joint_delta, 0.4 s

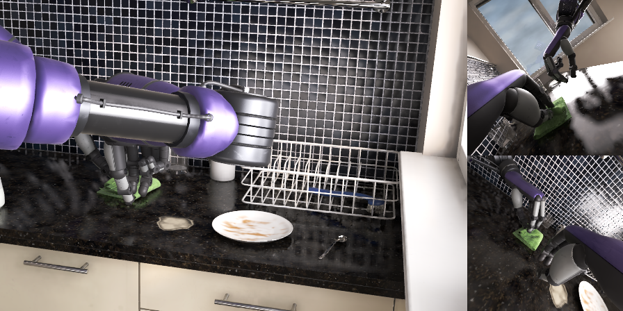R joints 80 0 -97 102 -148 67 -106, 608 283 66, 14 11 -98, 76 63 18, 23, tips 26 57 218, 41 106 219, 11 106 219, -17 71 115, -37 69 105. L joints -53 113 7 100 40 45 35, 650 482 52, 29 -49 -83, -43 70 -56, 0, tips 27 -66 217, 42 -91 220, 12 -91 220, -18 -75 98, -39 -74 89. Torso joints 507. Camera -12 -1170 614, 52 81 -27, 85 -53 4

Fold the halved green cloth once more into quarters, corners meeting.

R500500500500500500500501t500500500i500501500m500500499r500500500l500500500 L503499498501499499500500t502477492i496513495m499512494r500499499l501500500
